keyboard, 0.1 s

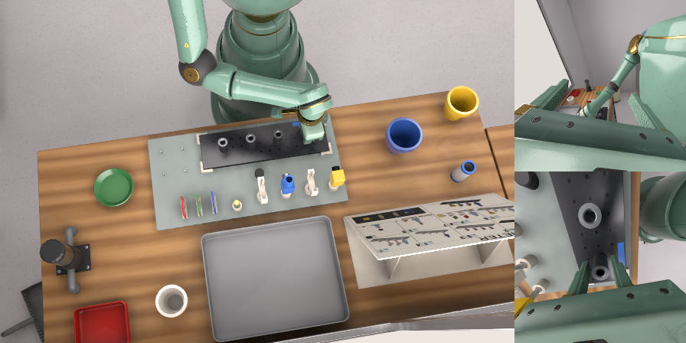R 140 1309 517, -1 100 0, -23 0 97, 37. L 315 845 693, -95 7 -30, -25 42 87, 110. Base. Camera 1367, 1 96 30, 100 -1 0

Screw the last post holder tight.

R> q13
